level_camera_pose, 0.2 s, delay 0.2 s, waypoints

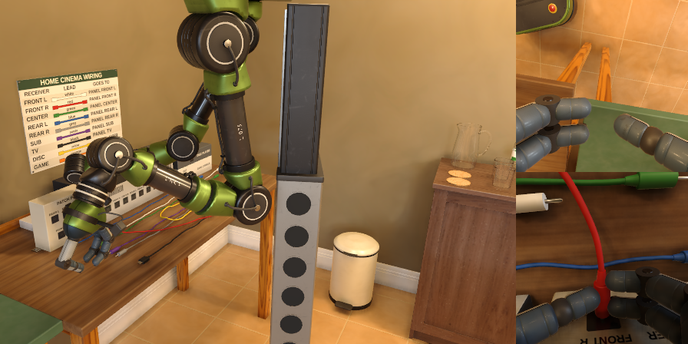R -559 690 1355, -11 99 -4, -38 -8 -92, 4, tips 0 -10 127, 12 11 130, -12 11 130. L -335 483 766, -11 99 7, -36 2 -93, 18, tips 0 18 129, 12 -17 131, -12 -17 131. Base. Camera 726, 1 33 94, 100 -3 0
R360672589489599496462492408004t500500500i500500500m500500500 L416621441489599507464502407018t500500500i500500500m500500500 B500500500

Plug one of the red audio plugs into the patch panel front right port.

R357672590488599496462492408000t500515490i500484489m500487492 L416621442489599506464502407018
